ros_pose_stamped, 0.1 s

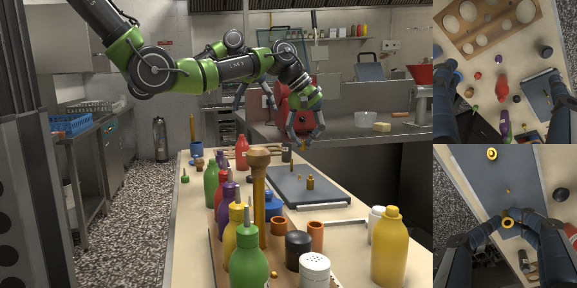R 684 -77 1039, -2 0 -100, -95 32 2, 6, tips 0 -11 144, 12 12 146, -12 12 146. L 609 198 1108, 0 0 -100, 83 -56 0, 126, tips 0 75 145, 12 -74 147, -12 -74 147. Base. Camera 366 -873 1238, 9 97 -23, 99 -11 -5
right_pose: {position: {x: 0.6839, y: -0.0772, z: 1.0394}, orientation: {x: 0.582, y: -0.813, z: -0.006, w: 0.006}}
right_gripper: {position: 0.0064}
right_thumb: {thumb_x: 0.0000, thumb_y: -0.0115, thumb_z: 0.1443}
right_index: {index_x: 0.0115, index_y: 0.0124, index_z: 0.1461}
right_middle: {middle_x: -0.0115, middle_y: 0.0116, middle_z: 0.1461}
left_pose: {position: {x: 0.6090, y: 0.1984, z: 1.1076}, orientation: {x: 0.884, y: 0.468, z: 0.000, w: 0.000}}
left_gripper: {position: 0.1261}
left_thumb: {thumb_x: 0.0000, thumb_y: 0.0752, thumb_z: 0.1454}
left_index: {index_x: 0.0115, index_y: -0.0741, index_z: 0.1465}
left_middle: {middle_x: -0.0115, middle_y: -0.0741, middle_z: 0.1465}
base: {forward: 0.0000, left: 0.0000, turn_left: 0.000}

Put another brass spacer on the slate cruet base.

right_pose: {position: {x: 0.6729, y: -0.0281, z: 1.0286}, orientation: {x: 0.582, y: -0.813, z: -0.023, w: 0.017}}
right_gripper: {position: 0.0000}
right_thumb: {thumb_x: 0.0000, thumb_y: -0.0037, thumb_z: 0.1408}
right_index: {index_x: 0.0115, index_y: 0.0047, index_z: 0.1432}
right_middle: {middle_x: -0.0115, middle_y: 0.0048, middle_z: 0.1435}
left_pose: {position: {x: 0.6090, y: 0.1985, z: 1.1075}, orientation: {x: 0.884, y: 0.467, z: 0.001, w: 0.000}}
base: {forward: 0.0000, left: -0.0001, turn_left: 0.000}
